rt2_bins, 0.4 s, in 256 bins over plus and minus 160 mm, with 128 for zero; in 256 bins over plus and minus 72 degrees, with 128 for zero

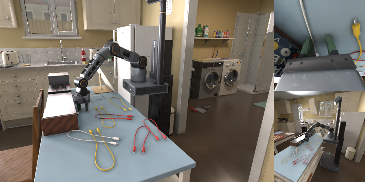R 571 220 12, 0 0 -100, -94 34 0, 40. Base. Camera 658 1391 472, -37 -89 -28, -92 38 1

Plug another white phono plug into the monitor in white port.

0 128 128 128 128 128 128 162 128 128 128
